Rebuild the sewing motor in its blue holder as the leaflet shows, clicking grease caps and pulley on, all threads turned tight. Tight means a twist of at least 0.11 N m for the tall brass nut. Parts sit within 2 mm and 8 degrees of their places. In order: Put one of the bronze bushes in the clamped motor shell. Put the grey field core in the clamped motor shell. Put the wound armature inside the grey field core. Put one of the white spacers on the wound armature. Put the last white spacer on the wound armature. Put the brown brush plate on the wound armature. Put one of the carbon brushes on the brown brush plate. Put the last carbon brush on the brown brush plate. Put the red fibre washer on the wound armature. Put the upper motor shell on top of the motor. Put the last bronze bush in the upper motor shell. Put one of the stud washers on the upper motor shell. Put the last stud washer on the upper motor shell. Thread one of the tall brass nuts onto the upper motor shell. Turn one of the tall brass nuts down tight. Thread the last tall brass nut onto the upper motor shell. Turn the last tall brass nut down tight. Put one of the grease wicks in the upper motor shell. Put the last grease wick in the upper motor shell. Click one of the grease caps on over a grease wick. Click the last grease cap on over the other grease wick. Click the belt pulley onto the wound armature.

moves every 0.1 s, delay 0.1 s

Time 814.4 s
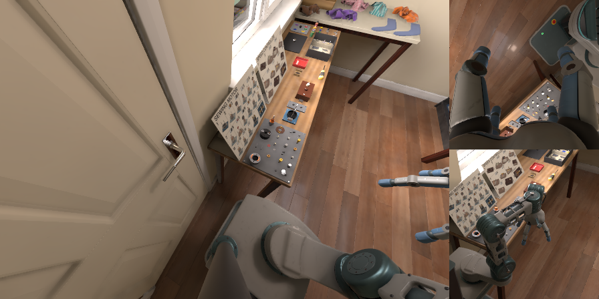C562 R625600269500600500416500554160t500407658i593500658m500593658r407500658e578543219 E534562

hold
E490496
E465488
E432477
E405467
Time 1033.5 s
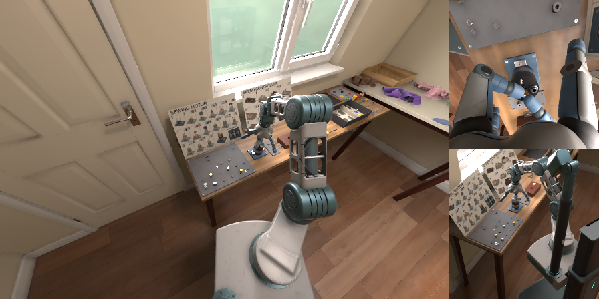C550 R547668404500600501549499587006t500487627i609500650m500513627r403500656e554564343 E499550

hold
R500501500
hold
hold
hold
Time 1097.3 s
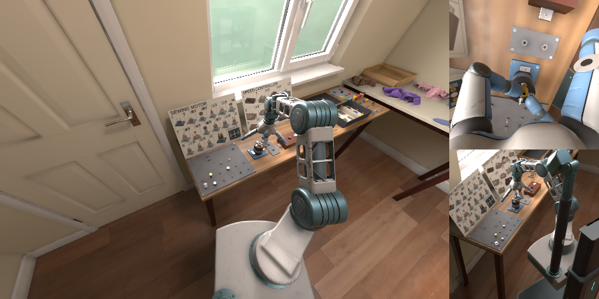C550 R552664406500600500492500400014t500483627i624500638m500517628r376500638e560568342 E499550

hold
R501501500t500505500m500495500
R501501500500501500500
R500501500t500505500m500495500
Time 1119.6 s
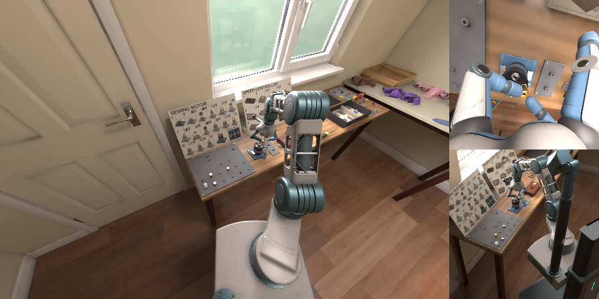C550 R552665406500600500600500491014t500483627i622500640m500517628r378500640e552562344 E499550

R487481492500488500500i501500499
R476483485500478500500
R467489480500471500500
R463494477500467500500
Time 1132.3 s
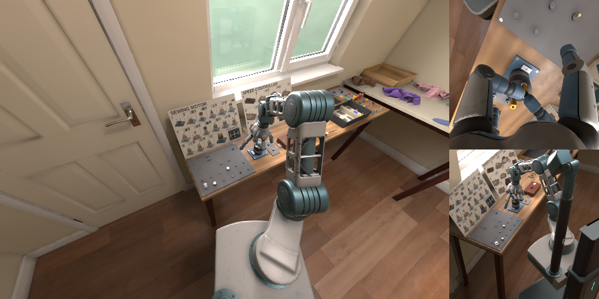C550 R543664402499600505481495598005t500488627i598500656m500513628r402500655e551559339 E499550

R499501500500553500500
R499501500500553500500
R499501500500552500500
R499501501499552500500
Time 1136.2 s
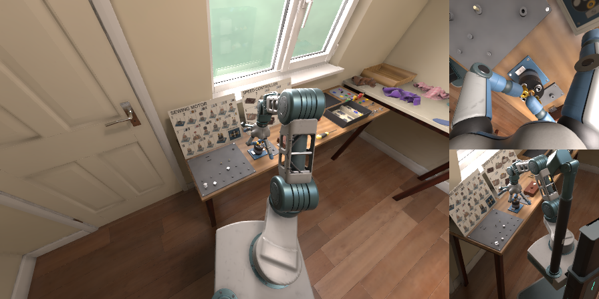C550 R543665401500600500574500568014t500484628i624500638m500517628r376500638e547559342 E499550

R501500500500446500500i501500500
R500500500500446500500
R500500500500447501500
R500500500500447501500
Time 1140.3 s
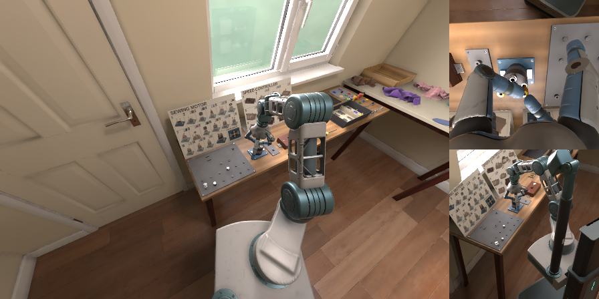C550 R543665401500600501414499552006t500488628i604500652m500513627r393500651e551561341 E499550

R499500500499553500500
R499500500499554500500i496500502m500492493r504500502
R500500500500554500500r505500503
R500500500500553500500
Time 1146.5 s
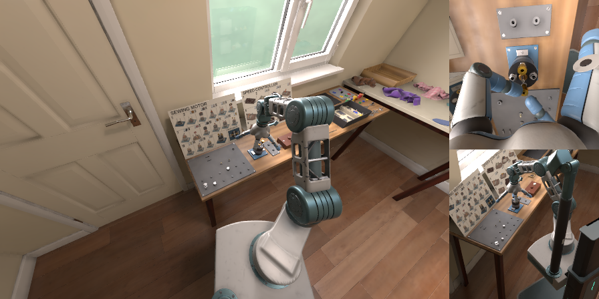C550 R543665401500600500472500404014t500484628i624500638m500516628r376500638e554564340 E499550

R500500500500483501500
hold
R500500500501500500500
hold
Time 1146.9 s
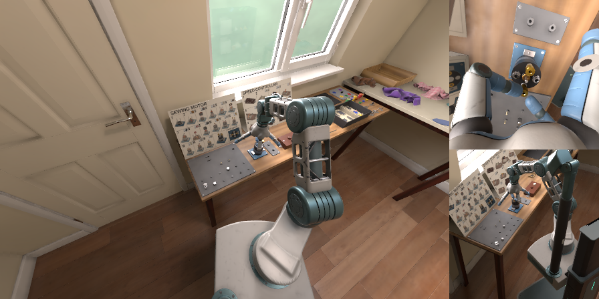C550 R543665401500600500493500400014t500484628i624500638m500516628r376500638e555564340 E499550

hold
Rt500505500m500495500
R500501501500501500500
Rt500505500m500495500
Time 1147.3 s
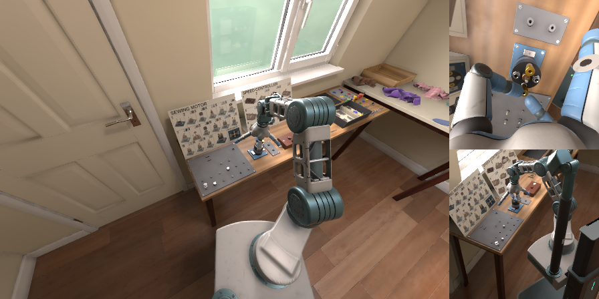C550 R543665401500600500493500400007t500487628i624500638m500513628r376500638e555564340 E499550

R500501500500503500500t500503500m500495500
R500501500500513500500t500501498i500500501m500498498r501500501
R500502500499524500500t500503496i497500503m500495495r504500503
R500502500499538500500t500505494i493500506m500492492r506500505
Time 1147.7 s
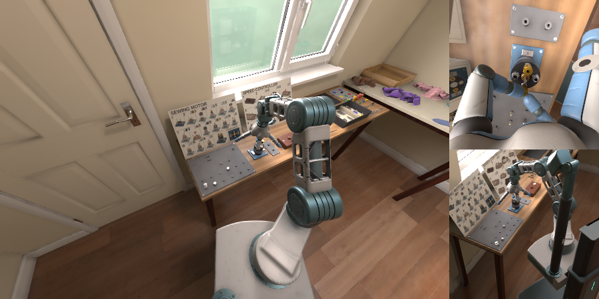C550 R543665401500600500474500403006t500488628i623500639m500513628r377500639e554564340 E499550

R499501500500548500500r507500505
R499501500500553499500i493500505r507500505
R499500500500554499500i493500505r507500505
R500500500500554500500i493500505r506500504
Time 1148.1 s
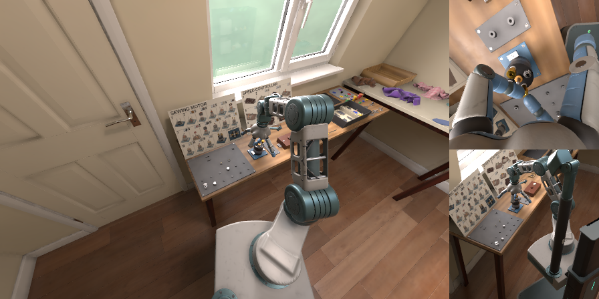C550 R543665401500600500421500439006t500488628i616500645m500512628r384500644e553563340 E499550

R500500500500554500500i493500505r506500504e499500501
R500500500499554500500i493500505r505500504
R500500500500553500500i493500504r504500503
R500500500500553500500i493500504r505500503
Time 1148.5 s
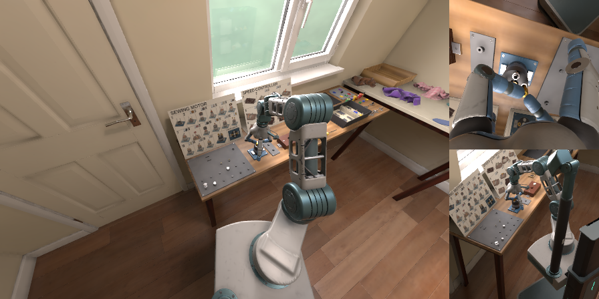C550 R543665401500600500401500514006t500488628i608500651m500512628r391500649e552562341 E499550

R500500500500554500500i493500504r507500504
R500500500500554500500i493500503
R500500500500554500500r505500503
R500500500499554500500i497500501r505500503
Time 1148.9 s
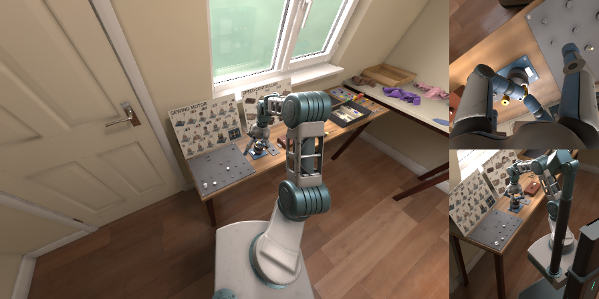C550 R543665401500600501441500581006t500488628i599500655m500512628r397500653e551561341 E499550

R500500500499553500500
R500500500500553500500
R500500500500554500500
R500500500500554500500e498500501
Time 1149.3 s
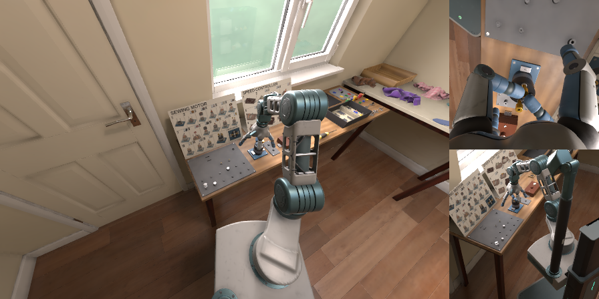C550 R543665401500600500526500597006t500488628i597500655m500512628r402500655e548560342 E499550

R500500500500554500500
R500500500500553500500
R500500500500553500500
R500500500500554500500
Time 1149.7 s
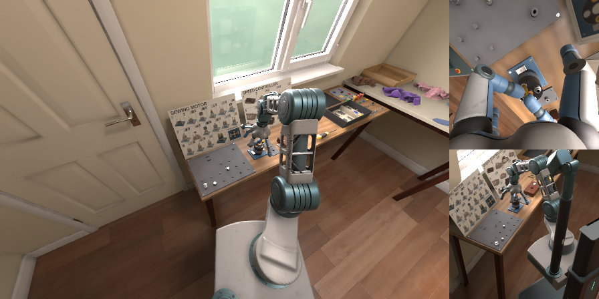C550 R543665401500600500587500549006t500488628i597500655m500512628r402500655e547559342 E499550

R500500500500554500500
R500500500500554500500
R500500500500553499500
R500500500500553499500
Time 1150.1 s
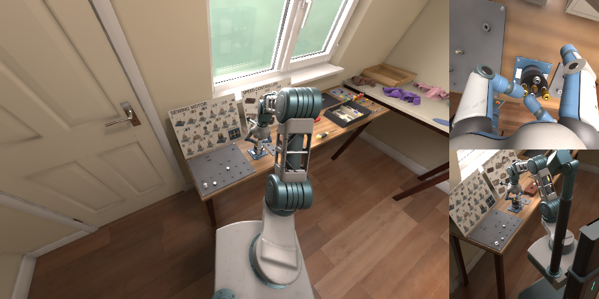C550 R543665401500600500596500472006t500488628i597500655m500512628r402500655e544558343 E499550

R500500500500554500500e497499500
R500500500500554500500
R500500500500552500500
R500500500500543500500
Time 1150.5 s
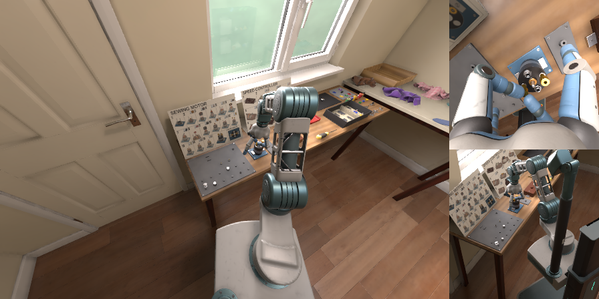C550 R543665401500600500556500417006t500488628i597500655m500512628r402500655e542558343 E499550

R499500500500532500500
R499500500500517500500
hold
hold
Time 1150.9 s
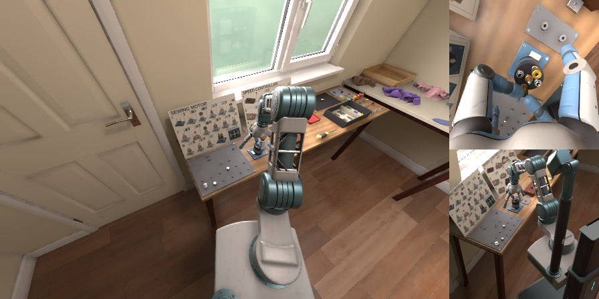C550 R543665401499600500519500402006t500488628i597500655m500512628r402500655e541558343 E499550

Rt500504497m500494494r501500500
R500500500500500499500t500501499m500498498
Rt500499500m500501500r499500500
R500500500500500500500t500496500m500503500r499500500
Rm500504500
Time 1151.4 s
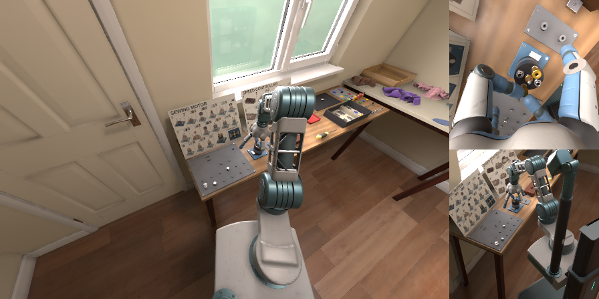C550 R543665401500600500519500402006t500487628i597500655m500513628r402500656e541558343 E499550

Ri510500495r491500495
R500500500500498500500i515500492r485500491
R500499500500488500500i519500489r480500487
R500499500500476500500i516500489r484500489
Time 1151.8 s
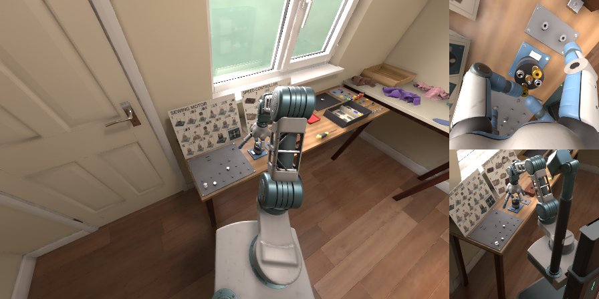C550 R543665401500600500520500402013t500484628i605500652m500516628r394500652e541558343 E499550

R500499500500462500500i512500491r489500491
R500500500500452500500i507500494
R500500500500447500500i504500496r497500497
R501500500500446500500r498500498
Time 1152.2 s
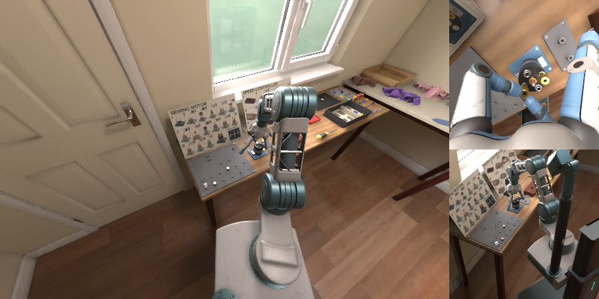C550 R543665401500600500566500425014t500484628i622500640m500517628r378500640e542558343 E499550

R500500500500446500500
R500500500500447501500e510502499
R500500500500447501500
R501500499500446500500
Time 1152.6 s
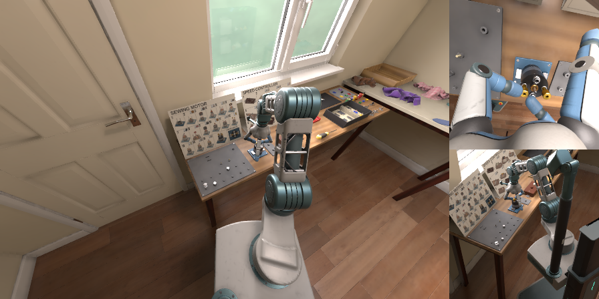C550 R543665401500600500600500495014t500484628i624500639m500517628r376500638e545558342 E499550

R499500500500446500500
R499500500500446500500
R501500500500447500500
R501500500500447500500
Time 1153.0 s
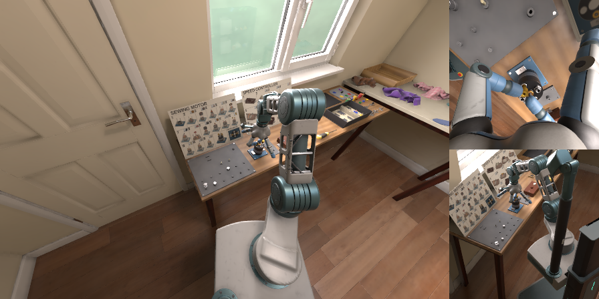C550 R543665401500600500566500575014t500484628i624500639m500517628r376500638e548559342 E499550

R500500500500446500500
R500500500500446500500
R500500500500446500500
R500500500500446500500
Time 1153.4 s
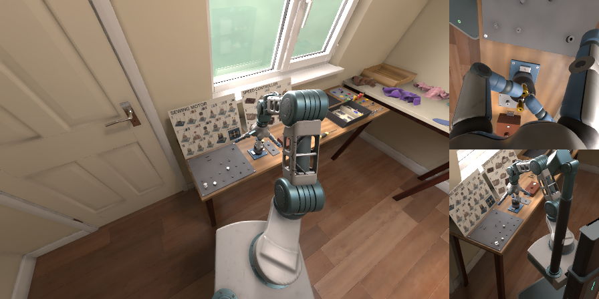C550 R543665401500600500502500600014t500484628i624500639m500517628r376500638e549560341 E499550

R500500500500447500500
R500499500500447500500
R500500500500446500500
R500500500500446500500
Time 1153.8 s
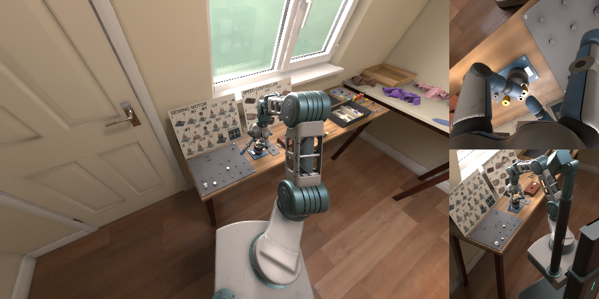C550 R543665401500600500430500571014t500484628i624500639m500517628r376500638e551561341 E499550

R500500500500446500500e506505499
R500500500500446500500
R500500500500447500500
R499500500500447500500
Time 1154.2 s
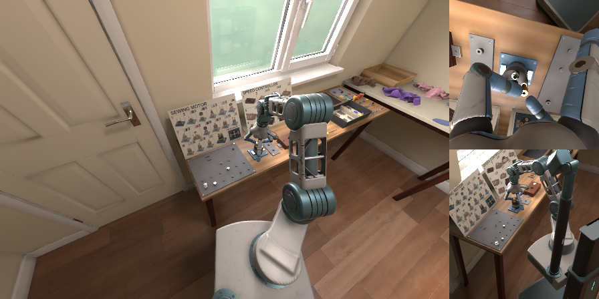C550 R543665402500600500400500498014t500484628i624500639m500517628r376500638e553562341 E499550

R499500500500446500500
R501500500500446500500
R500500500500446500500
R500500500501448500500
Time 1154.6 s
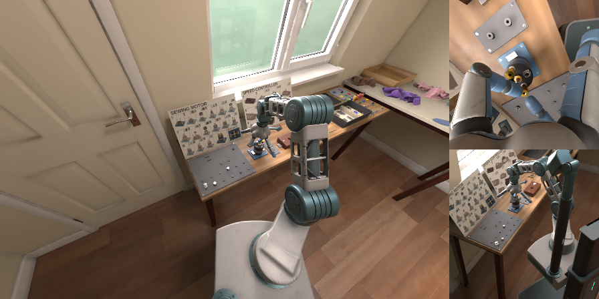C550 R543665401500600500431500427014t500484628i624500639m500517628r376500638e553563340 E499550

R500500499500457500500
R500500500500469500500
R500500500500483500500
hold
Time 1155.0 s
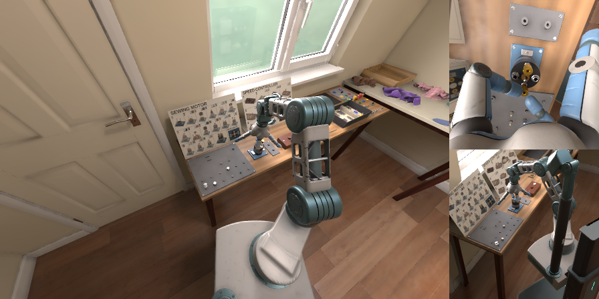C550 R543665401500600500488500401014t500484628i624500639m500517628r376500638e554564340 E499550

hold
hold
R500501500t500505500m500495500
R500501500500501500500
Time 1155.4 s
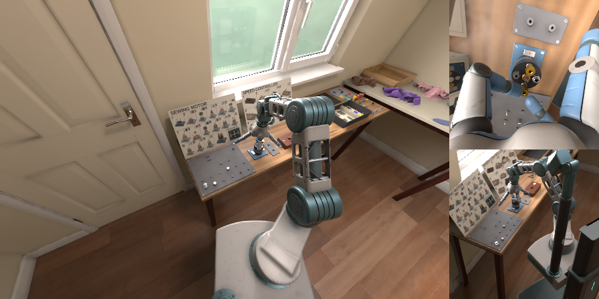C550 R543665401500600500493500400013t500484628i624500639m500516628r376500638e554564340 E499550

R500501501t500505500m500495500
R500501500500503500500t500500499m500495500
R500501500500513500500t500501498m500498498
R500501500500524500500t500503497i498500502m500497496r502500502
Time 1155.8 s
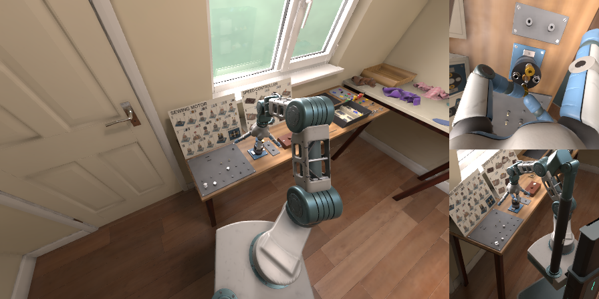C550 R543665401500600500489500401006t500487628i624500639m500512628r376500638e554564340 E499550

R500501501500538500500i497500503r504500503
R500501500500549500500t500503498i496500504r504500504
R500500500500553500500i496500504m500496497r505500504e500500500
R500500500500553500500i496500503r507500505
